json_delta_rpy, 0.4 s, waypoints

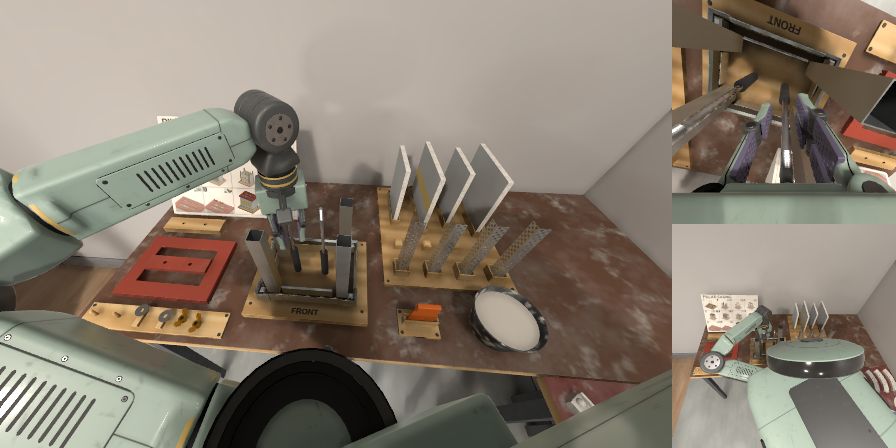R 568 -26 149, 0 0 -100, 7 100 0, 30. Base. Head -17 47. Camera 232 -24 529, 65 -20 -73, -30 -95 0

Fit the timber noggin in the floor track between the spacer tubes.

{"arm": {"position": {"x": 0.9, "y": 0.3, "z": 105.8}, "rotation": {"roll": 0.0, "pitch": 0.2, "yaw": 0.0}}, "base": {"forward": 0.0, "left": 0.2, "turn_left": 0.0}}
